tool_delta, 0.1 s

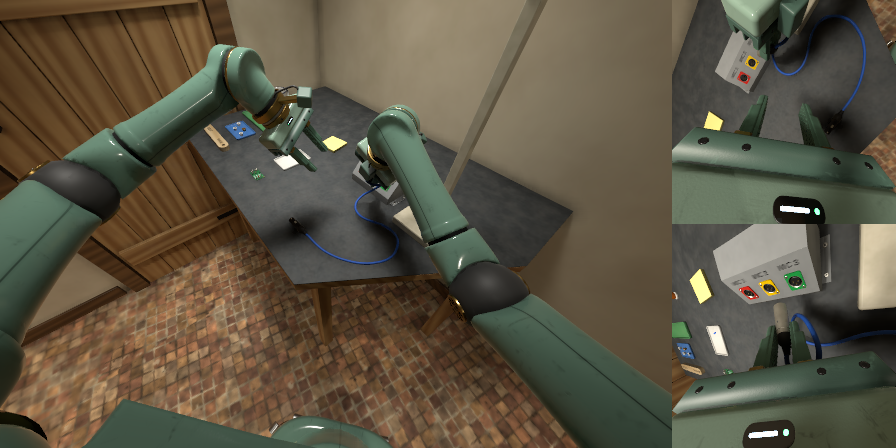R 91 388 488, -4 87 49, 61 41 -67, 18. L -45 307 463, 55 82 14, -44 43 -79, 45. Camera 1270, 0 76 65, 100 0 0

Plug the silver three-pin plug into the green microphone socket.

R508503509490502526482
